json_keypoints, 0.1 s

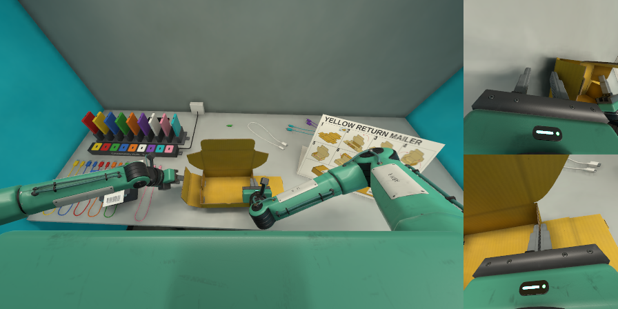R 453 -96 49, 84 3 -54, 3 -100 -1, 2. L 453 225 59, 31 -46 -83, 1 -87 49, 40. Base. Head 0 55. Camera 126 0 734, 57 0 -82, 0 -100 0
{"right": {"points": [352.1, -98.9, 113.5, 452.9, -84.6, 49.1, 453.5, -106.7, 48.9]}, "left": {"points": [416.5, 280.3, 158.9, 453.9, 198.6, 73.9, 453.0, 250.7, 44.5]}, "base": [0.0, 0.0, 0.000], "head": [0.001, 0.962]}

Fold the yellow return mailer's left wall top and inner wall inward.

{"right": {"points": [352.6, -98.1, 108.1, 453.9, -85.6, 44.1, 454.4, -105.6, 44.1]}, "left": {"points": [416.0, 290.2, 172.0, 454.2, 201.3, 94.9, 453.2, 250.8, 60.8]}, "base": [-0.1, 0.1, 0.000]}
